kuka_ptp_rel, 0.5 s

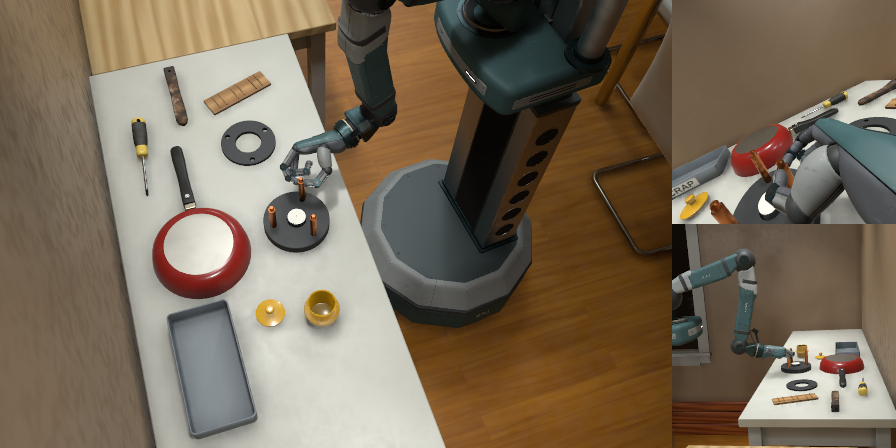R joints -11 62 131 -85 74, 537 128 77, 58 70 -42, 77 -63 1, 0, tips 21 36 105, 19 58 107, 6 45 63. Torso joints 755. Base. Camera 793 875 1293, -21 -46 -87, -92 39 2

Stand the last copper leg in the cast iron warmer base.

PTP_REL {A1 -0.09, A2 -1.64, A3 0.77, A4 0.82, A5 0.03}
GRIP(0.0)
